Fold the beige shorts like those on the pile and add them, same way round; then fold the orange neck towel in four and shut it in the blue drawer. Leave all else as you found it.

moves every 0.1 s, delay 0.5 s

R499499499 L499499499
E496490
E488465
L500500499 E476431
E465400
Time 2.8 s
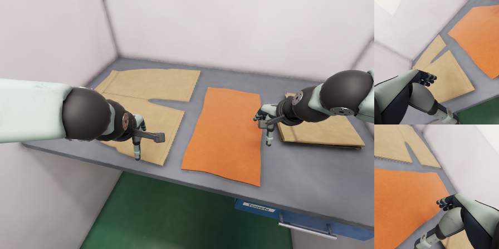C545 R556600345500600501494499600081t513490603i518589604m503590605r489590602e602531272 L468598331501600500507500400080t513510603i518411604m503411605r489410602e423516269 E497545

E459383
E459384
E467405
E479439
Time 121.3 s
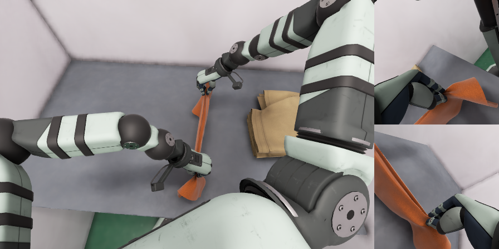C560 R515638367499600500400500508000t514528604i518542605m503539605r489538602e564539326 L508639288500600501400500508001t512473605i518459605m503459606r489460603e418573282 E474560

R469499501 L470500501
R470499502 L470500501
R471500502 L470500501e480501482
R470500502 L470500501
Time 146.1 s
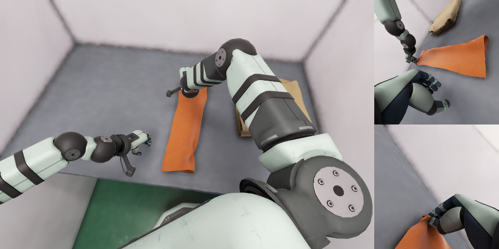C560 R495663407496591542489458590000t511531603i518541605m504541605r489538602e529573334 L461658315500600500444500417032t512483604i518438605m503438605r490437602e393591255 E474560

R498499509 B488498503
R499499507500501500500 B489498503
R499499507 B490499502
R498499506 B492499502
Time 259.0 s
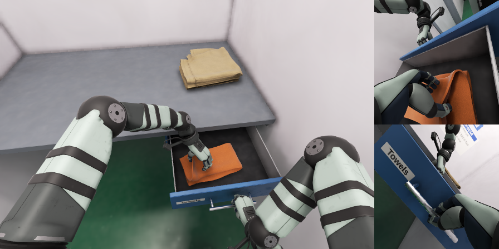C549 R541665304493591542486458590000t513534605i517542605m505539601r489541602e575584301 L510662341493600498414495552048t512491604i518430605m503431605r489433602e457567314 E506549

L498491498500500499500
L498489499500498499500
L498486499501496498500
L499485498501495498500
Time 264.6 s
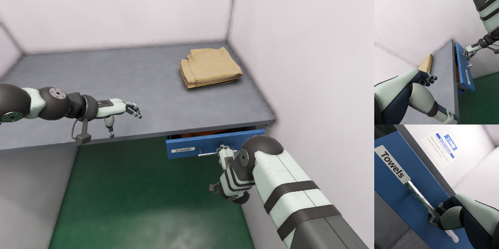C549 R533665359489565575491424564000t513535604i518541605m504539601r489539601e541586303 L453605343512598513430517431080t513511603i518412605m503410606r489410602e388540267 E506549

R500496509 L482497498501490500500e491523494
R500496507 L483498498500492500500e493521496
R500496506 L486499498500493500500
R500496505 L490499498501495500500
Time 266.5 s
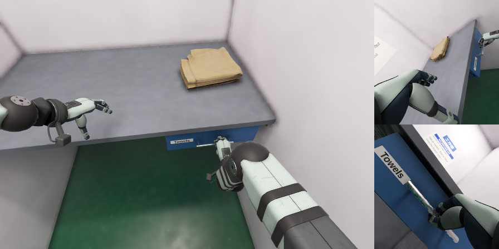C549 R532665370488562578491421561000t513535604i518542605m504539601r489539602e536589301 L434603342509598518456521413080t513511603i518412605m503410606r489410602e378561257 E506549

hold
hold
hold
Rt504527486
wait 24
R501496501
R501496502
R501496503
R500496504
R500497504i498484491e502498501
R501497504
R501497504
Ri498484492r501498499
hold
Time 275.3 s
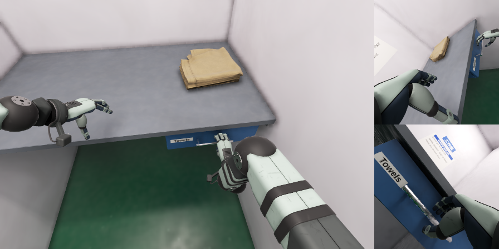C549 R533662367488562578491421561038t513514605i518565605m503564605r489565602e539585303 L434603342509598518456521413080t513511603i518412605m503410606r489410602e378561257 E506549

hold
hold
hold
hold
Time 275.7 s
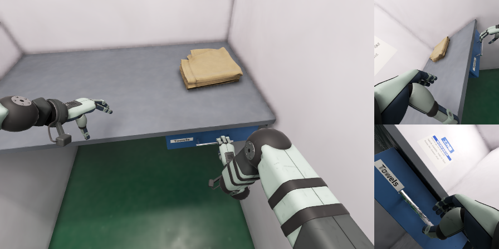C549 R533658360489562578491421561038t513514605i518565605m503564605r489565602e544580305 L434603342509598518456521413080t513511603i518412605m503410606r489410602e378561257 E506549

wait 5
R501494492499501500500t500499500i500501500m500501500r500501500
R502490486498502500500t500496500i500504500m500505500r500505500
R503487484498502500500t500492500i500508500m500508500r500508500
R502486484497501500500t500489500i500510500m500511500r500511500
R501486484497501500500t500488500i500511500m500511500r500511500
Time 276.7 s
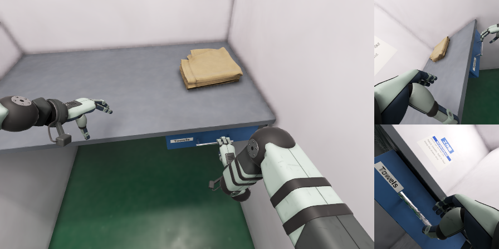C549 R533658359489562578491421561038t513514605i518565605m503564605r489565602e545580305 L434603342509598518456521413080t513511603i518412605m503410606r489410602e378561257 E506549

R500486485498501500500t500488500i500511500m500512500r500511500
R501485486497501500500t500488499i500511500m500512500r500510500
R501484487497501500500t500490498i500511499m500511500r500510500
R500484488497501500500r500508500
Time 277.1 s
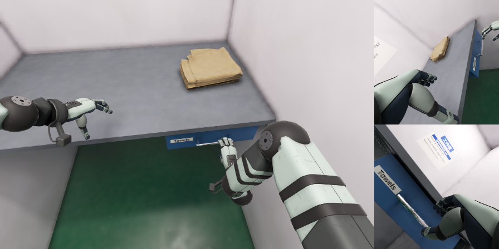C549 R534654354491564576492423563048t512509605i518570605m503570605r489570602e550576305 L434603342509598518456521413080t513511603i518412605m503410606r489410602e378561257 E506549

R500484489496501500500
R500483489496501499500
R500482489496501499500
R500484490496501500500
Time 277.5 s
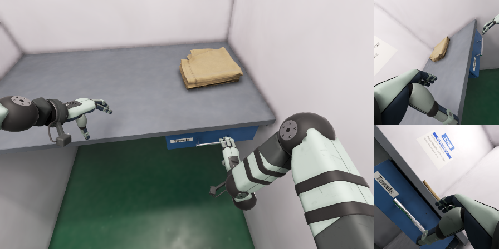C549 R534648348492567573493426567078t512494605i518585605m503584606r489584602e558570305 L434603342509598518456521413080t513511603i518412605m503410606r489410602e378561257 E506549

R500486493497501500500
R500490495
R500492496
hold
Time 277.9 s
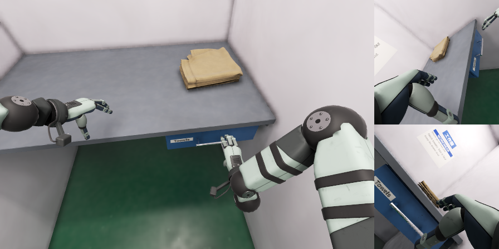C549 R534641344494571570494430571081t512490603i518588605m503589605r489590602e567564304 L434603342509598518456521413080t513511603i518412605m503410606r489410602e378561257 E506549

hold
hold
hold
hold
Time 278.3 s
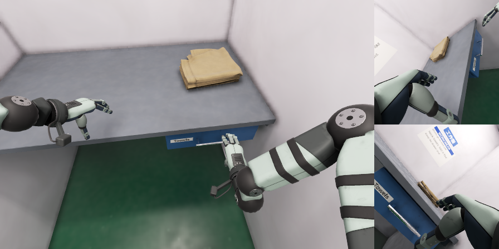C549 R534637341496574567494433574081t512490603i518588605m503589605r489590602e575561301 L434603342509598518456521413080t513511603i518412605m503410606r489410602e378561257 E506549

hold
hold
hold
hold
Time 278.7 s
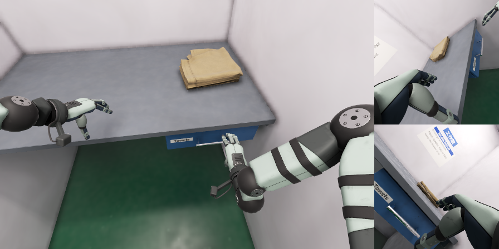C549 R534636341495574567494433574081t512490603i518588605m503589605r489590602e576561301 L434603342509598518456521413080t513511603i518412605m503410606r489410602e378561257 E506549

hold
hold
hold
hold
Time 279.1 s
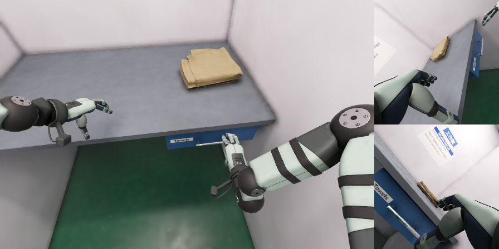C549 R534636341495574567494433574081t512490603i518588605m503589605r489590602e576561301 L434603342509598518456521413080t513511603i518412605m503410606r489410602e378561257 E506549

hold
hold
hold
hold
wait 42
done
